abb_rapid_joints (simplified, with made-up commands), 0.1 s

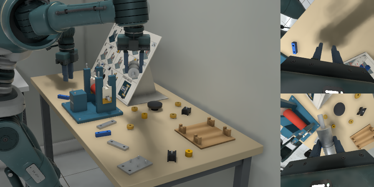R joints 107 55 -108 121 -84 82 3, 384 -210 186, 0 0 -100, 88 -47 0, 39. L joints 82 59 -114 137 -115 73 -148, 276 207 49, -1 0 -100, 77 64 -1, 30. Torso joints 429. Base. Camera -207 -1340 576, 45 82 -35, 88 -48 1
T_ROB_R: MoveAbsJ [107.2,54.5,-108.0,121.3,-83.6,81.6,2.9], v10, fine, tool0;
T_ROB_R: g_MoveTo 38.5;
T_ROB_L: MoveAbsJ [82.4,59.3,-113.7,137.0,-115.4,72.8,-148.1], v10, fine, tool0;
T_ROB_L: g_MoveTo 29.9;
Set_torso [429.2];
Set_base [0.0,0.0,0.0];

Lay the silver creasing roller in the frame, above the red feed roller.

T_ROB_R: MoveAbsJ [107.6,47.8,-104.7,125.6,-81.1,82.0,3.8], v400, fine, tool0;
T_ROB_R: g_MoveTo 30.2;
T_ROB_L: MoveAbsJ [82.3,59.3,-113.8,137.0,-115.5,72.8,-148.1], v10, fine, tool0;
Set_base [-0.1,0.0,0.0];
